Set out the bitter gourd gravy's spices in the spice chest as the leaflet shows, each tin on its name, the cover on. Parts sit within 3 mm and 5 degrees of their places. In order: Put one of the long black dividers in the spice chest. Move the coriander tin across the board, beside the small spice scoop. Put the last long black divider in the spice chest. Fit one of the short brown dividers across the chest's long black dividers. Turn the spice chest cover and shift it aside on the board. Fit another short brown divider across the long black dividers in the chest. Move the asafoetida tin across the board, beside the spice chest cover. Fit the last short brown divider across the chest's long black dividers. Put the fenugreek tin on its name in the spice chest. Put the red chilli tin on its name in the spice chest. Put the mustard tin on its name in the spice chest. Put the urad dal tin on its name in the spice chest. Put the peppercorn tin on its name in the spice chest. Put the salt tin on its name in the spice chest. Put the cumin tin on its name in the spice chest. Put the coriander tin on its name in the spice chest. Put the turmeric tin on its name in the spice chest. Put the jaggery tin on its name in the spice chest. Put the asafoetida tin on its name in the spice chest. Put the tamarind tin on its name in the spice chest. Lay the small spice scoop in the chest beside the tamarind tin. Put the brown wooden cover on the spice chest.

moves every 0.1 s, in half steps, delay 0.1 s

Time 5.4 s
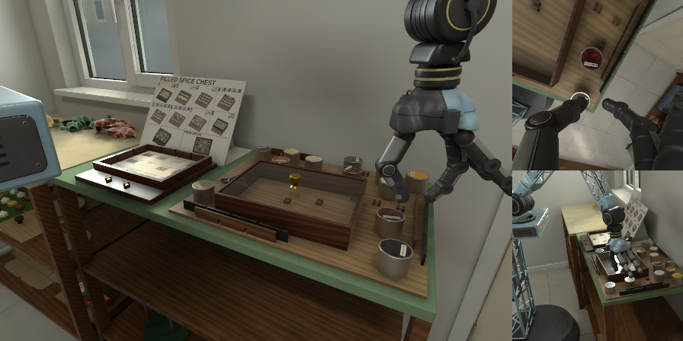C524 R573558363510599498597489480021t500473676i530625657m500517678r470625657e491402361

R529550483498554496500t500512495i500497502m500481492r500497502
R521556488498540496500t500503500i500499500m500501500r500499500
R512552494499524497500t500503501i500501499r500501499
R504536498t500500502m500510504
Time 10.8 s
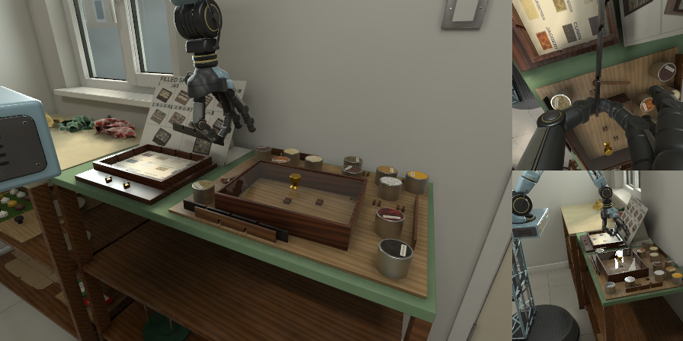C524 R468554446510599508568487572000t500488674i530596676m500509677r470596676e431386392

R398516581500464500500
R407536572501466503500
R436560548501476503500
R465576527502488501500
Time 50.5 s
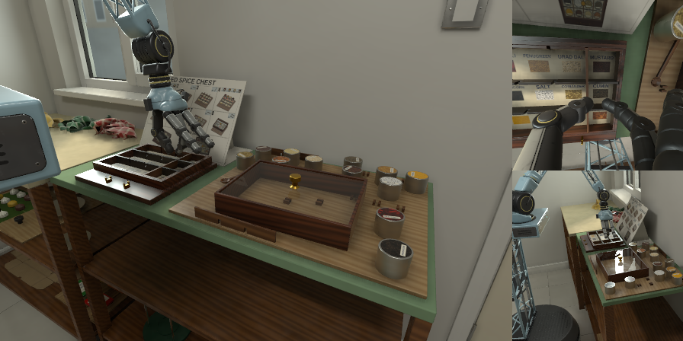C524 R442566457510599495584489446019t500478676i530618663m500520678r470623659e397400410

R609478437501526503500t500491500m500509500r500503497
R611486438501528503500i500504496m500505500r500503497
R611488438502528504500
R612488436502526504500
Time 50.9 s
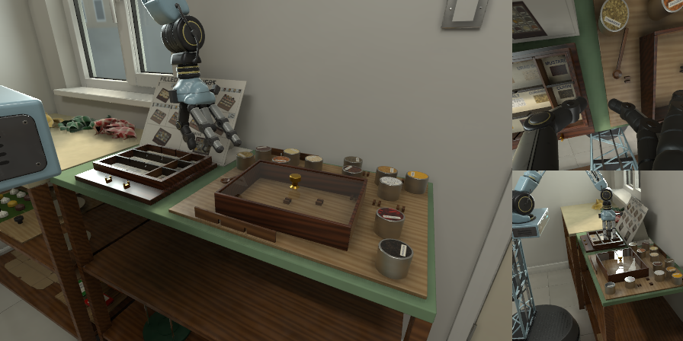C524 R462562446507600495574491433038t500469676i530624658m500530678r470621660e410397408

R610488435503526502500i500504496
R609488437502526501500r500503497
R609488437502526501500i500505496
R611488438503526502500i500505496
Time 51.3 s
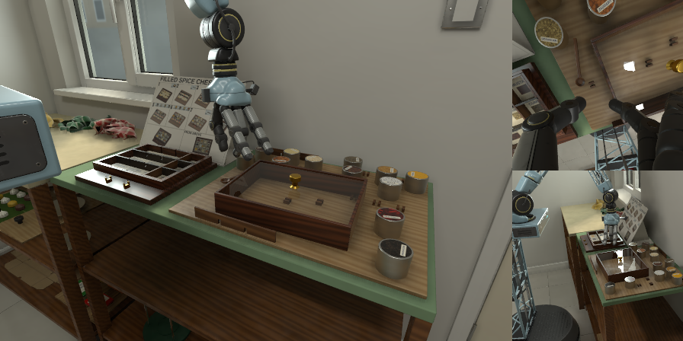C524 R486560432504600496559494420039t500468676i530621660m500530678r470620661e427395403

R612486436503526502500i500503497r500503497
R610486435503526502500
R605490439503526502500r500503497
R588504449502522501500i500503497r500503497
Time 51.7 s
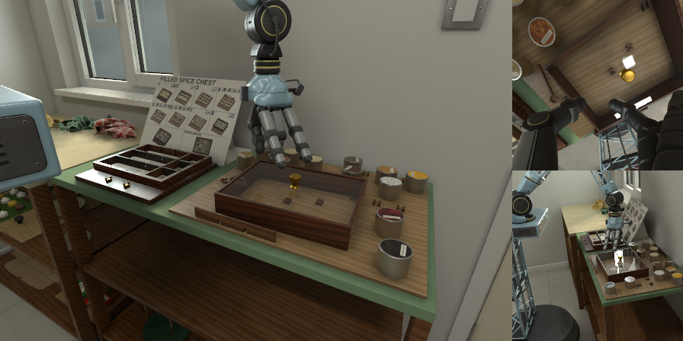C524 R512557417501600498541498409039t500468676i530623659m500530678r470618663e447396397

R566518460502516501500r500503497
R535522481
R512518494501504498500
R500512500
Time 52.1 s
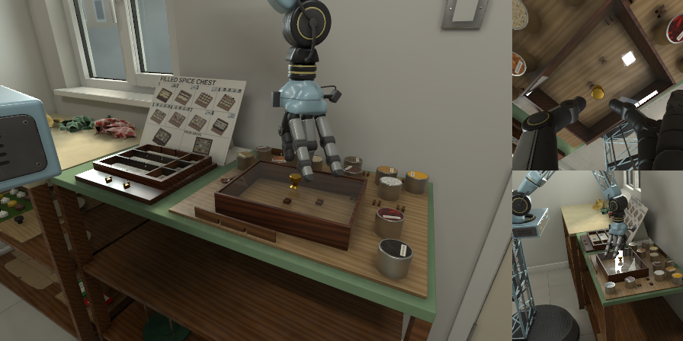C524 R524560410500600499532499405039t500468676i530623659m500530678r470616665e456400397

R500508500
R501504498r500506495
R500502500
hold
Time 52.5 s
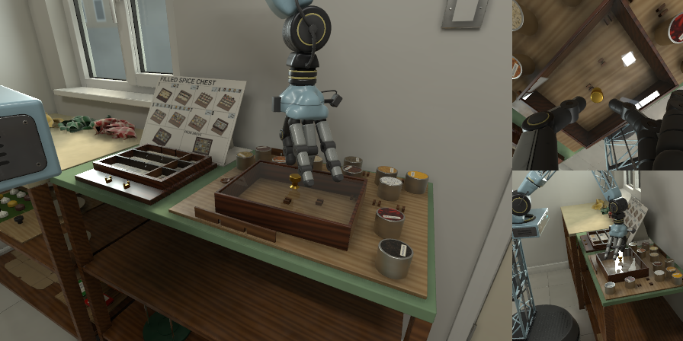C524 R524561410500600499531499405039t500468676i530623659m500530678r470617664e456400397

Rr500505496
Rr500505496
Rr500505496
Rr500504496
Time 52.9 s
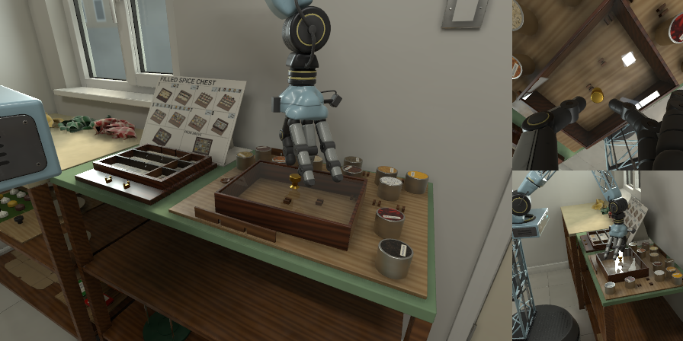C524 R524562410500600499531499405039t500468676i530623659m500530678r470621661e456400397

hold
R500506500r500503497
R498514499r500505496
R498528499500498500500r500503497
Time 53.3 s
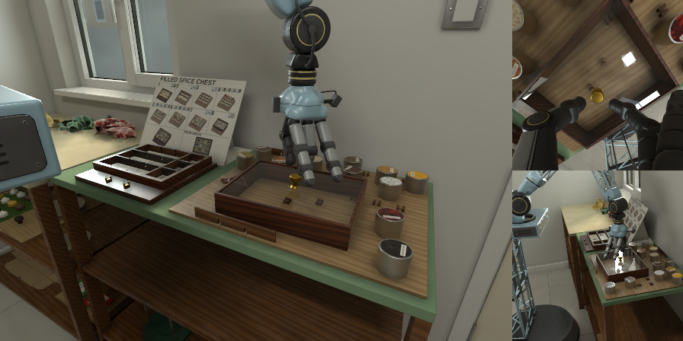C524 R524562410501600499531499405039t500468676i530623659m500530678r470621660e456400397

R498540499r500502498
R498540499
R501526498i500502498
R500512500t500503500m500496500
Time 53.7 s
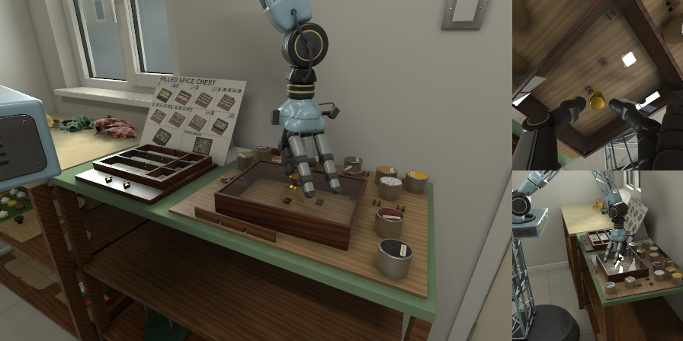C524 R524570410500600499532499405039t500468676i530623659m500530678r470624657e461405399

R500506500t500504500m500495500
R500504500t500504500m500495500
R500504500t500504500m500495500
Rt500504500m500495500
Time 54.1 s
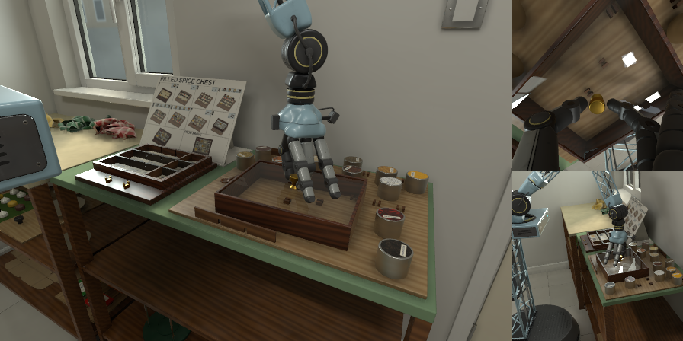C524 R524571410501600499532499405032t500471676i530622660m500526678r470625657e461406399

Rt500504500m500495500
Rt500504500m500495500
Rt500501500m500499500
Rt500511496i500501499m500481492r500497503
R498496499t500522490i500498502m500465482r500493506
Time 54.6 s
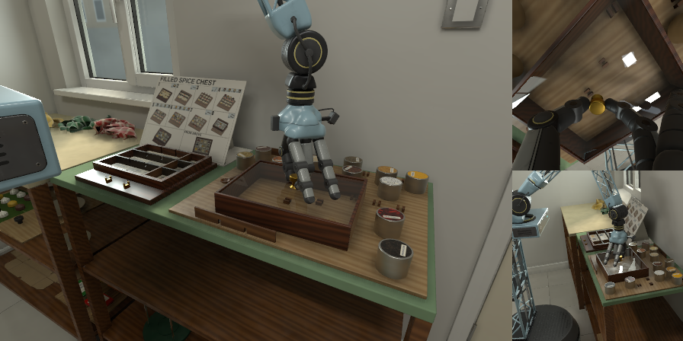C524 R524571410501600499532499405024t500474676i530622660m500522679r470625657e461406400

R500492500t500530485i500494505m500455473r500493506
R500486500t500529486i500492506m500457474r500492506
R500482500t500529487i500491506m500456475r500492506
R500476500i500493505m500458476r500492506
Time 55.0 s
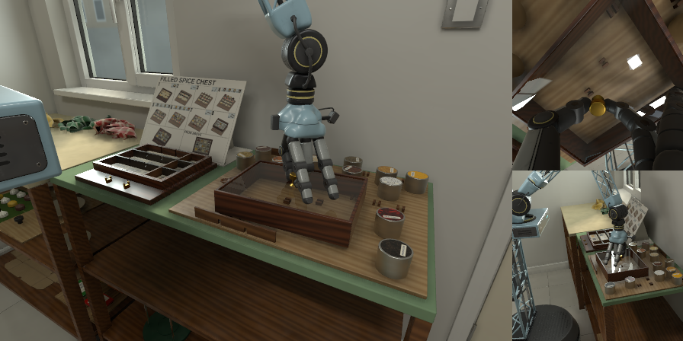C524 R524571410500600499532499405017t500478674i530616664m500518677r470617663e461405399

R500468500i500492505r500492505
R501450498500496500500i500492505r500492505
R504424498500490500500r500493504
R511424495500474500500i500495503r500492504
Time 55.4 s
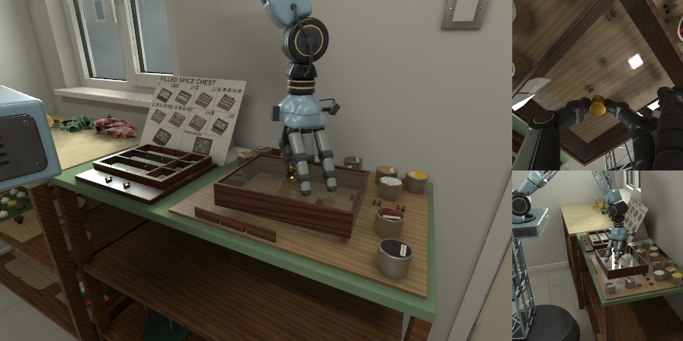C524 R524563410501600499534499406017t500478674i530605672m500518677r470606671e456399396

R516446494499456502500
R523472491499446502500i500497501r500494503
R523484491499444502500r500494503
R520488492500444500500i500498501
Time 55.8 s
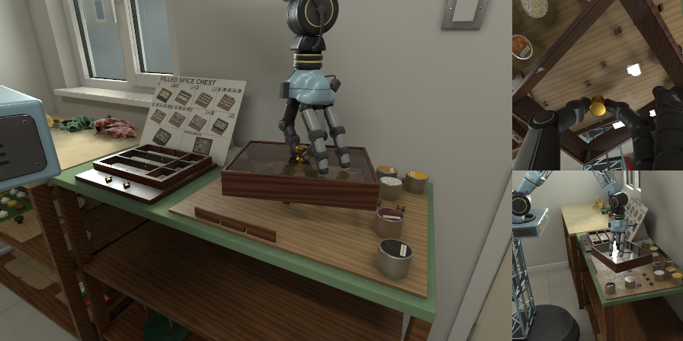C524 R527553409500600499562499422017t500478674i530600674m500518677r470598675e458394389

R520490492500444500500i500496502
R523494491502446501500
R521494490501446503500
R521496490499444502500
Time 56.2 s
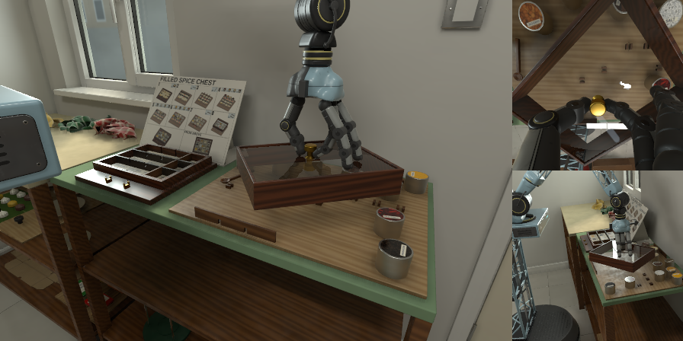C524 R531552407501600499586499449016t500478674i530597676m500518677r470595676e462394385

R518498491500444500500
R520504492502448501500
R518512491502452501500
R515518493500464500500
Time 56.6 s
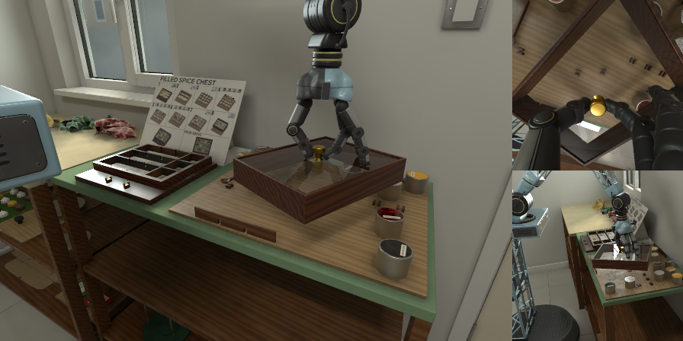C524 R536553405501600499599499487016t500478674i530596676m500518677r470595676e468394379

R505518496500480500500
R500512500500492500500
R501506498
hold
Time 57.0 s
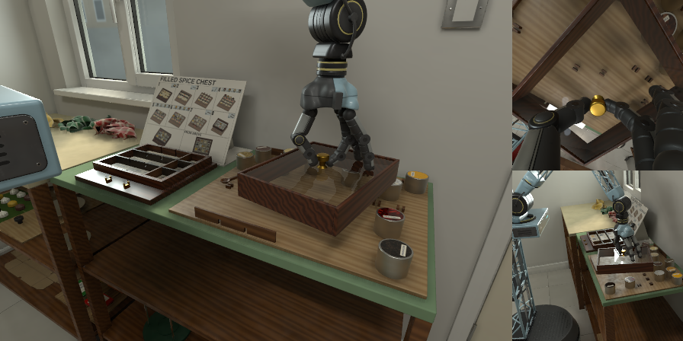C524 R538557404500600499600500506016t500478674i530596676m500518677r470595676e473396378

R500498500501500498500
hold
R498498499
hold
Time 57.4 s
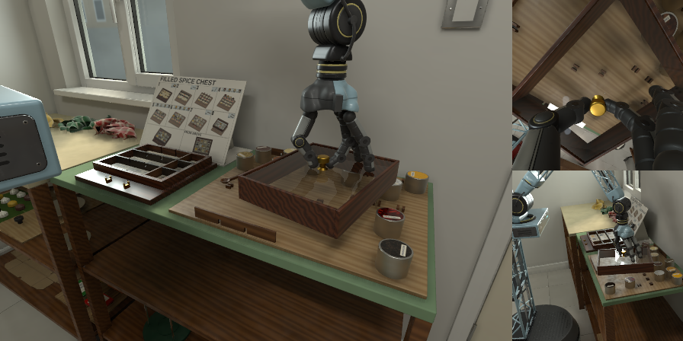C524 R538558404501600499600499506016t500478674i530596676m500518677r470595676e474397378

hold
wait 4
R497494501
hold
hold
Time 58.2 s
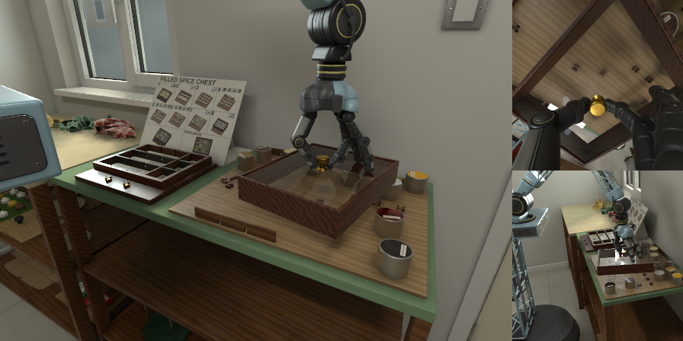C524 R538558404501600499600499506016t500478674i530596676m500518677r470595676e473397378

hold
R501498498
R501502498501500503500
R498508499501498506500
R498514499501498506500
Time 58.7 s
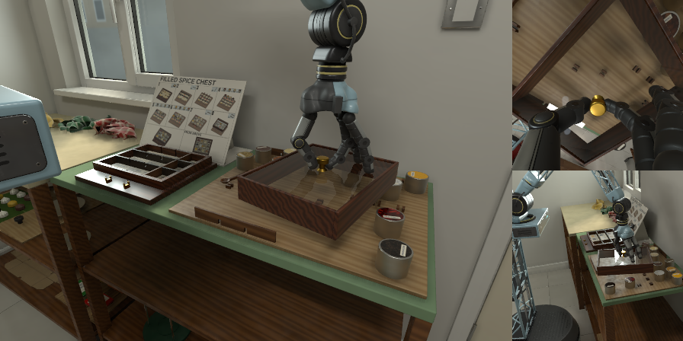C524 R538559404499600499600501507016t500478674i530596676m500518677r470595676e475398378

R498520499
R500524500
R500526500
R500528500
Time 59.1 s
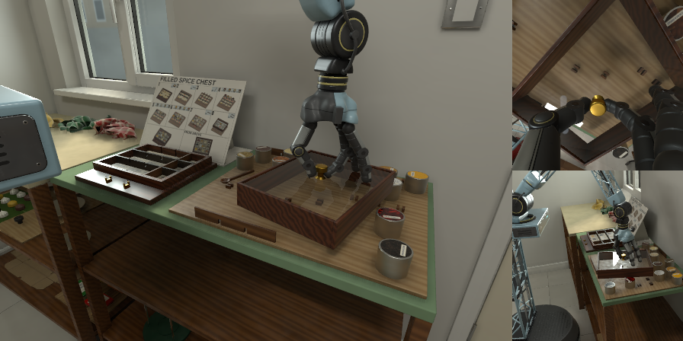C524 R537565404498600500600502507016t500478674i530596676m500518677r470595676e479401379

R500526500
R498526499
R498518499
R500514500t500521491i500499500m500467483
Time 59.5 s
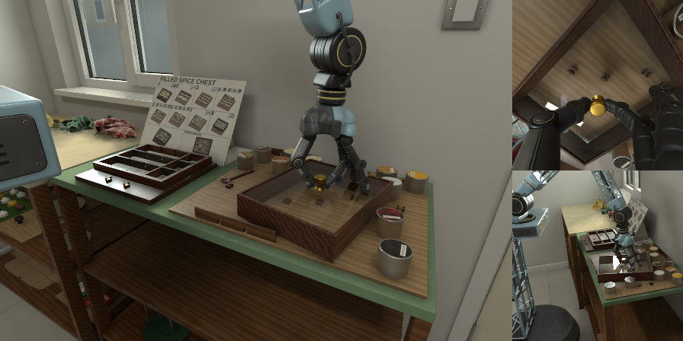C524 R537571404498600499600502507016t500478674i530596676m500518677r470595676e481404380

R500506500t500507498m500488496
R498502499t500499500i500501500m500500501
R498502499i500501500m500501500
hold
Rt500500499m500501500
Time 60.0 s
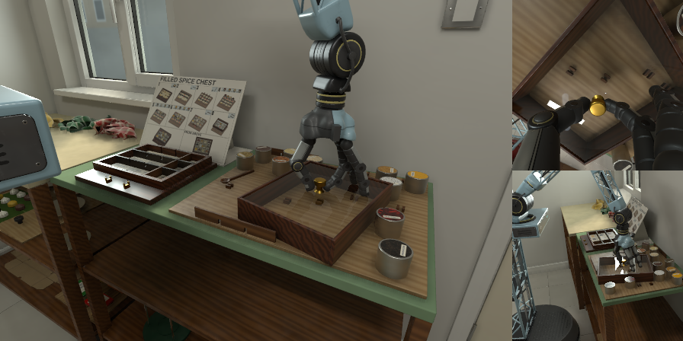C524 R537572404498600500600502507020t500476674i530597676m500519677r470595676e482406380

Rt500498500m500503501
Rt500492500i500506497m500510501r500507497
Rt500490501i500517490m500513502r500514492
Rt500493501i500522486m500515502r500525484
Rt500497501i500519486m500514502
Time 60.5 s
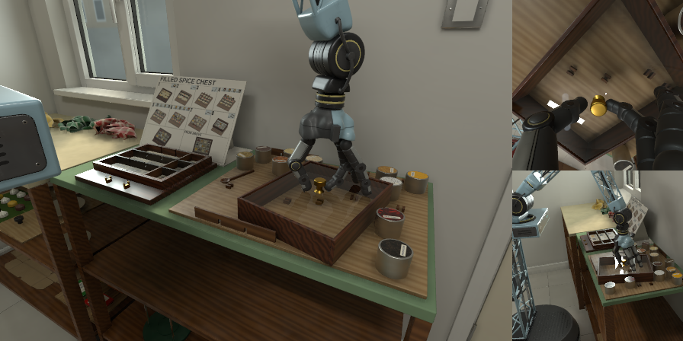C524 R537572404498600500600502507033t500469675i530607670m500525676r470604672e482406381

Rt500500501i500512491m500513502r500514489
Ri500507494r500507494
Rm500509502
Rm500508503r500503498
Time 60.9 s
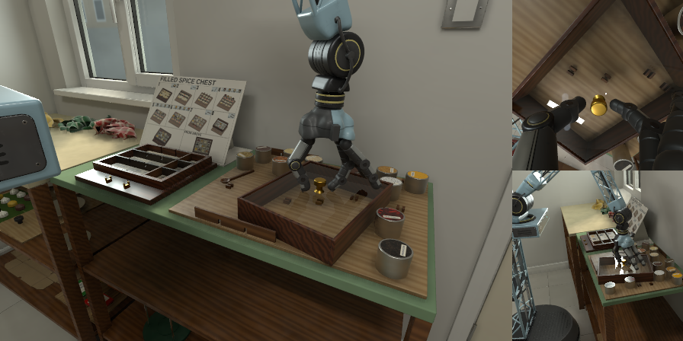C524 R537572404498600500600502507041t500467676i530624658m500532677r470624658e482405381

Ri500501499
Rm500507503
R503502499
R503492499
R503474499m500506502
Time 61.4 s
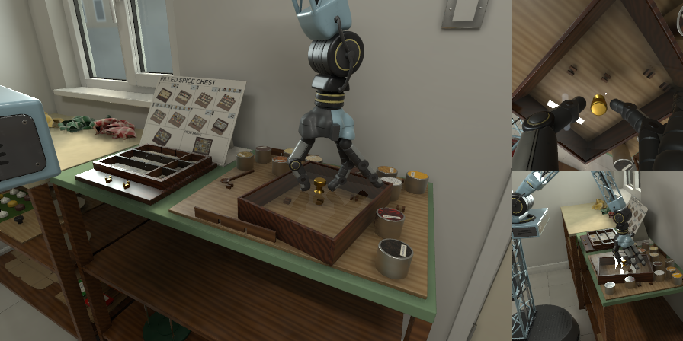C524 R537572404499600500600501507041t500468676i530624657m500532678r470625657e482405381

R500442500m500499500
R493418500500498500500t500502500m500496499
R458424493501480498500t500505500m500491498
R419448483501462496500t500508500m500489499
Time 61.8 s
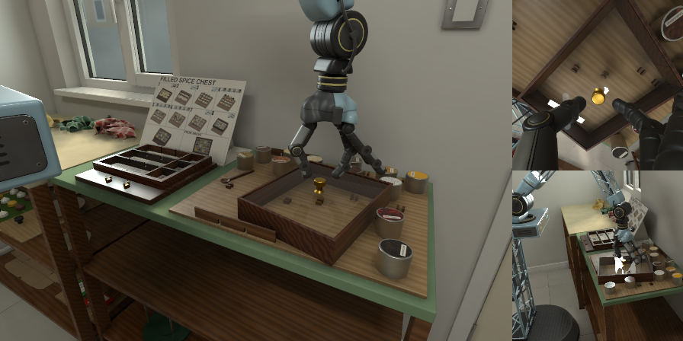C524 R537561404498600500600502507045t500468676i530624657m500536679r470625657e476398377

R389484477502448494500t500510500m500488499
R375514477503442492500t500505500m500488500
R372530475503440492500t500505500m500495500
R369530475505438493500t500504500m500495500
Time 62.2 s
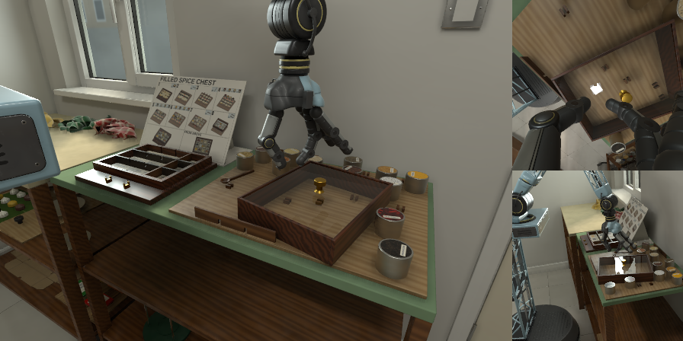C524 R516556400503600502591496541023t500477676i530625657m500523678r470625657e466387370

R367530474506438495500t500504499i500499501m500495498
R373532473505442496500t500513495i500495504m500480492r500497503
R392536477504450498500t500501500i500501500m500498500r500500499
R416540484506460499500t500507498i500498502m500490497r500498501
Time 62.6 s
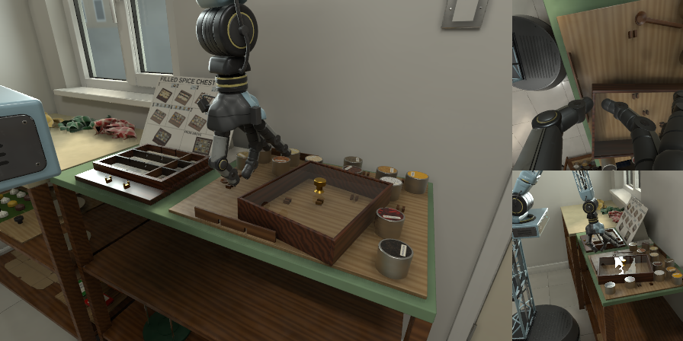C524 R486564394507599508560489579001t500485674i530622659m500509674r470623658e462384369

R452538492504478501500t500495502i500503498m500509504r500502498
R483528496502492501500t500496502
R497516498m500508503
R500508500
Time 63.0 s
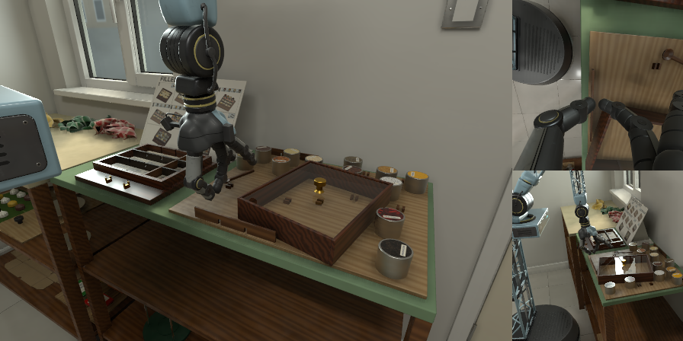C524 R477571393507599511547487587010t500482675i530624658m500515677r470625657e466388373

R500504500i500501499
R500504500
hold
hold
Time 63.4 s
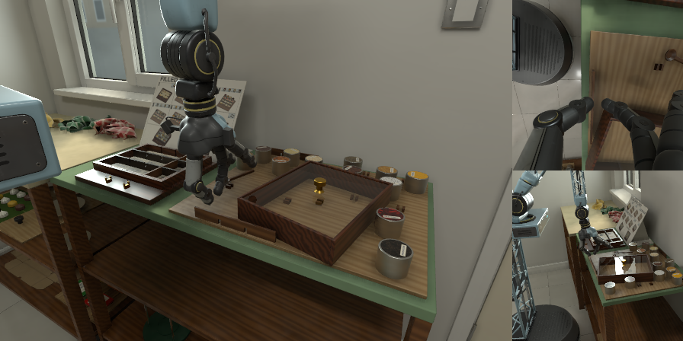C524 R477572393506599511548487587012t500481676i530623658m500517678r470625657e466389374

Ri500502498
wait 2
R498506499
R497512498
R497524498
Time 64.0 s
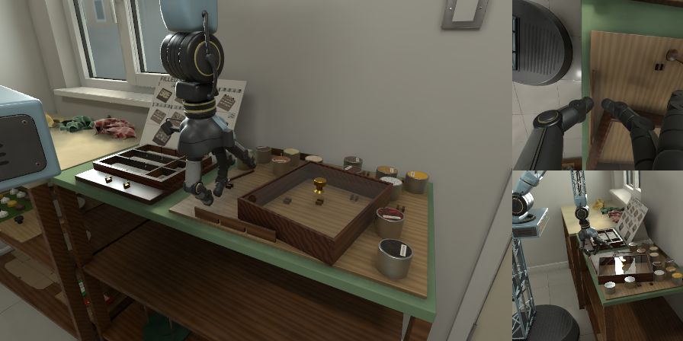C524 R476573392506599511548487587012t500481676i530623659m500517678r470625657e467390375

R497532498
R497538498
R498536499
R498528499
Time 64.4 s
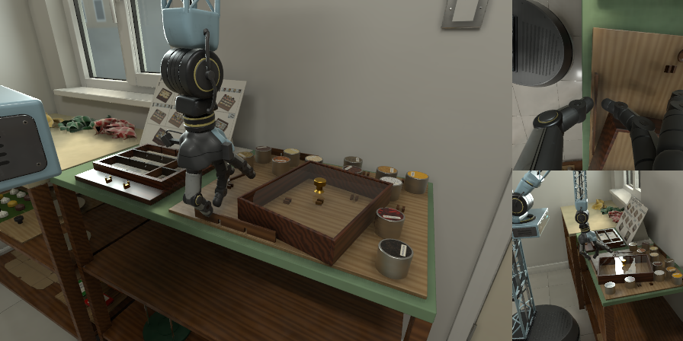C524 R476581392506599511548488587012t500481676i530623659m500517678r470625657e472397380

R500516500t500502500i500502498m500499500
R500508500t500505500m500495500
hold
Rt500505500m500495500
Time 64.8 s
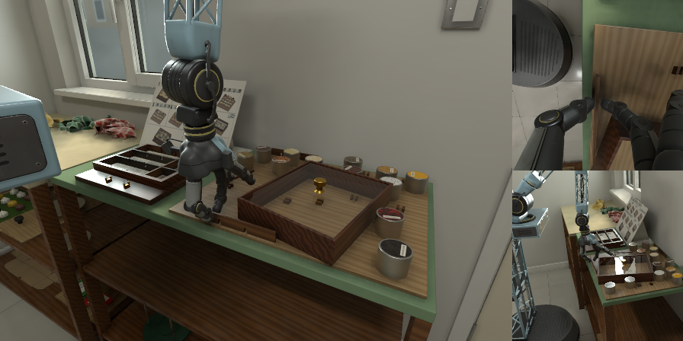C524 R476583392506599511548487587006t500484676i530622659m500513678r470625657e474399382

R500500500t500505500m500495500
Rt500502500m500495500
Rt500510495i500501499m500484492r500497503
R500498500t500521489i500498502m500468481r500493506
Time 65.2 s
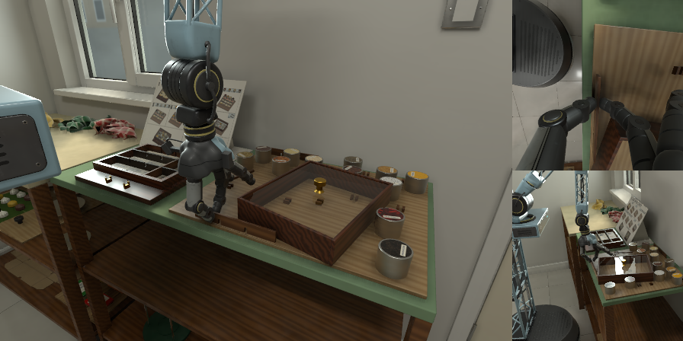C524 R476583392506599511548487587000t500487676i530622660m500511678r470624657e474399382

R500488500t500530482i500494505m500457469r500493506
R500470500i500492506m500458471r500492506
R500442500i500492506m500457471r500492506
R500418500i500494504r500492506
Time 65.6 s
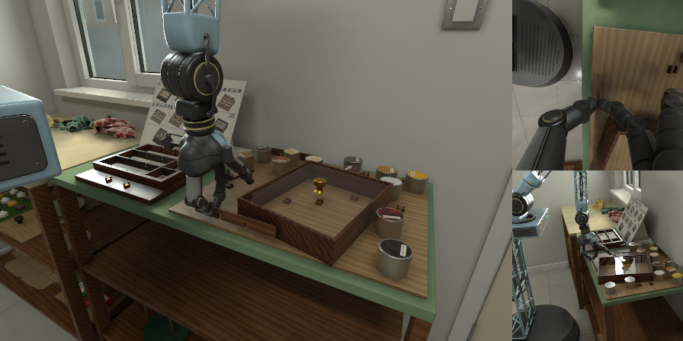C524 R476577392506599511548487587000t500489675i530611668m500510677r470615665e469393377

R497404501500498500500i500498501r500492505
R496402502r500492505
R486410517499490502500i500503498r500492505
R457430545499468502500t500528484r500492505
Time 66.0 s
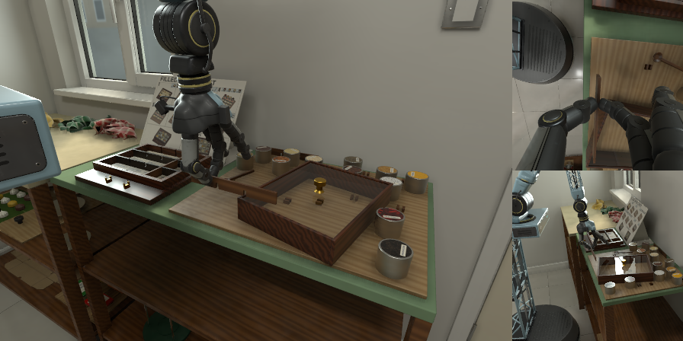C524 R474557393506599512545487588000t500489675i530604673m500510677r470605671e454377361

R431458572499450502500
R416490588501440503500
R411514594501436503500
R409526593501434503500
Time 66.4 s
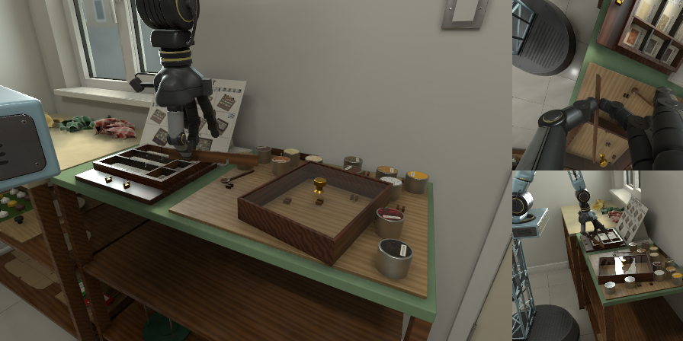C524 R460552408501599512512487599000t500489675i530605672m500510677r470600675e447374362

R405526595501434503500
R407524594499436504500
R409524593499436504500
R408524595502434504500
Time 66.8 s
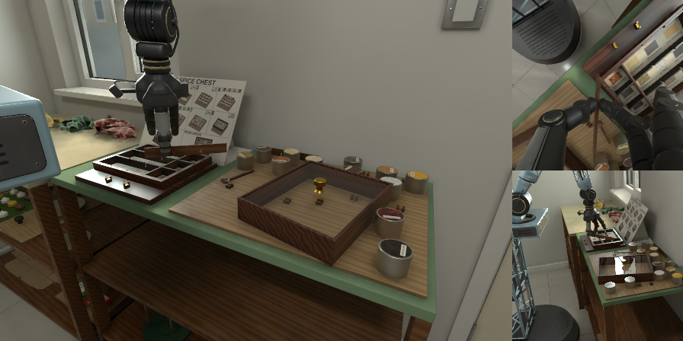C524 R440557427494599510465489593000t500489675i530606672m500510677r470600675e445380376

R408524595502434504500
R408524595501436503500
R416528588501440503500
R427534574501450503500
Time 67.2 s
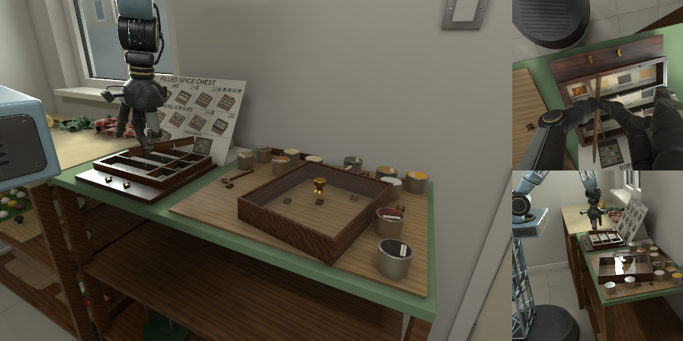C524 R419563450489599504423488562000t500489675i530606672m500510677r470600675e446393395

R448536551501464503500
R475534526502482501500
R492526509
R500514500
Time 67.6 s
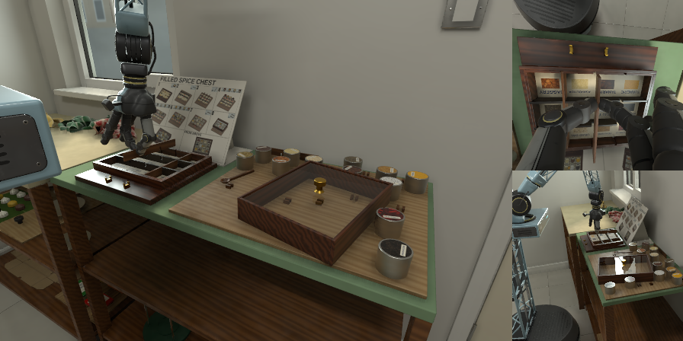C524 R411570457487599502413488548000t500489675i530606672m500510677r470600675e445401404

R501504498502500501500
hold
hold
R500500500
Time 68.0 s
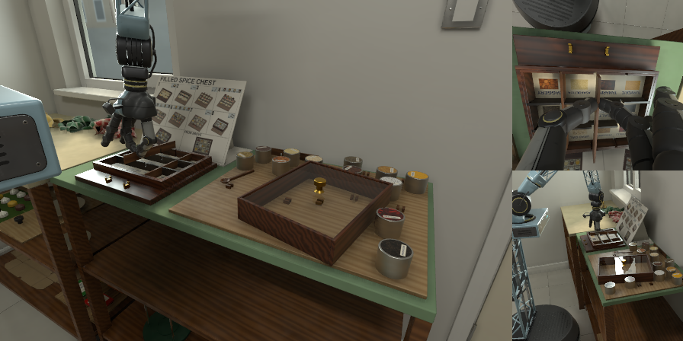C524 R411571457487599503413487548000t500489675i530606672m500510677r470600675e446402404

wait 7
R501502498
R502506497502500501500
R502506494503500502500
R503506495
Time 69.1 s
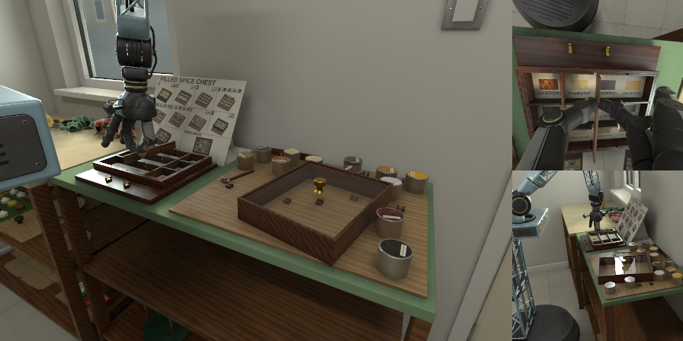C524 R412572456486599503413486548000t500489675i530606672m500510677r470600675e447402404

hold
R500506500
R500506500
R500506500
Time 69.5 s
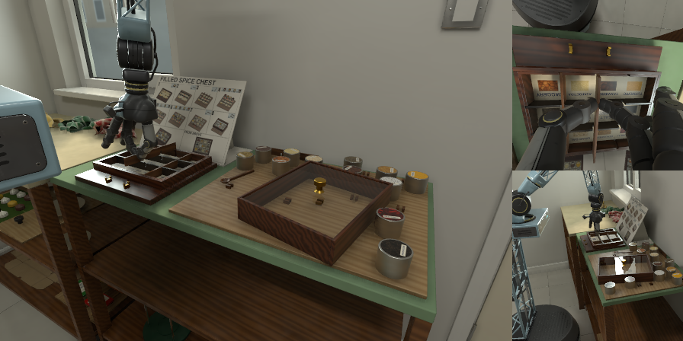C524 R412573456486599504413486548000t500489675i530606672m500510677r470600675e447403405

R502506501
hold
R501502498502502501500
R500502500503500499500
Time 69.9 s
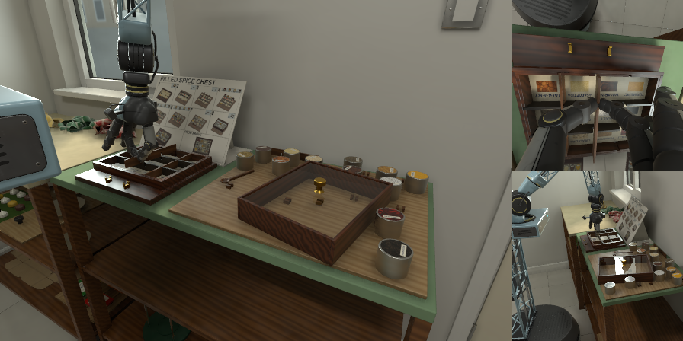C524 R412574456486599504413486548000t500489675i530606672m500510677r470600675e447404405

R500502500501498498500
R501504503
hold
R502504501503500499500
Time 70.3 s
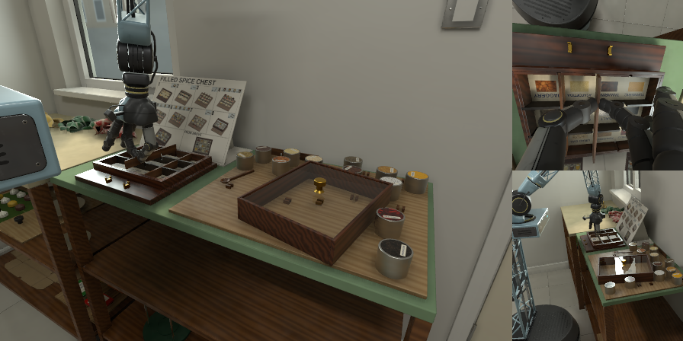C524 R412575456486599505413486547000t500489675i530606672m500510677r470600675e446404406

R500504500
R498506499
R499508497501502498500
R499512497504502498500
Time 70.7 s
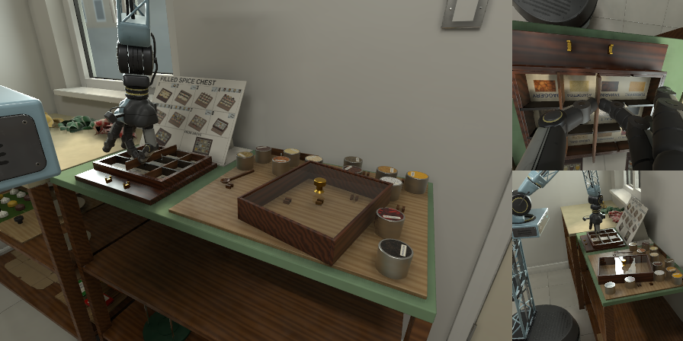C524 R412576456486599506413485547000t500489675i530606672m500510677r470600675e445404406

R497514498
R499516497
R501516498501500498500
R498512499
